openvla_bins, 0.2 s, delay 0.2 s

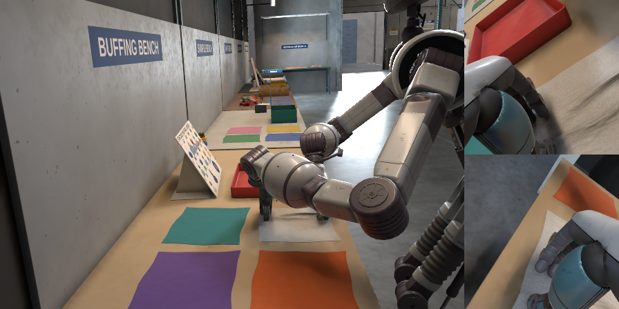R 319 203 1454, 6 97 25, -9 25 -96, 34, tips 21 31 153, 29 84 154, 6 88 154. L 122 209 1476, 5 97 24, -10 24 -96, 34, tips 22 -31 152, 30 -85 154, 6 -86 154. Base. Camera 586, -5 -97 -24

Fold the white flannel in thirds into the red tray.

128 128 128 128 128 128 93 128 129 128 128 127 128 128 127 128 129 128 128 128 128 128 99 128 128 128 128 128 128 128 127 128 128 128 128
